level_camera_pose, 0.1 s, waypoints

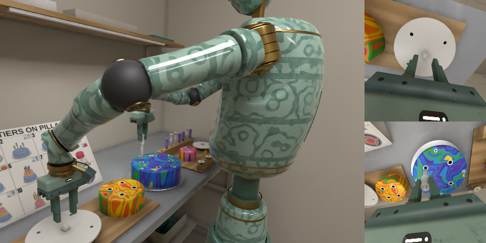R -161 293 957, 0 100 0, 52 0 86, 19. L -301 397 551, 0 100 0, -51 0 -86, 36. Base. Camera 1292, 1 21 98, 100 -6 0
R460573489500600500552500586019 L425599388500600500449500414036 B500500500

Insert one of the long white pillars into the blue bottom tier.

R460581491500600499552501586000 L425599388500600500449500414037
